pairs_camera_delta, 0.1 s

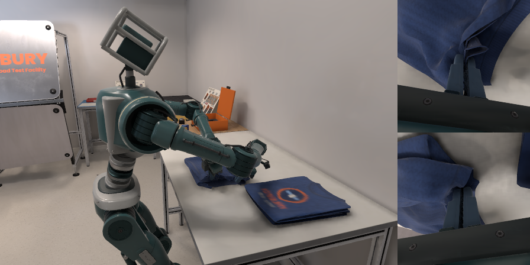R 186 222 1208, -33 75 57, 16 64 -75, 2. L 60 209 1202, 2 74 67, 48 58 -66, 4. Base. Camera 581, -1 -96 -28

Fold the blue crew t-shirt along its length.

R: position x=-8 y=-1 z=+3 rotation rx=+1.0 ry=+0.0 rz=+1.8 grip=+3 | L: rotation rx=+0.1 ry=+0.0 rz=+0.0 grip=-4 | base forward=+0 left=+0 turn_left=+0.0
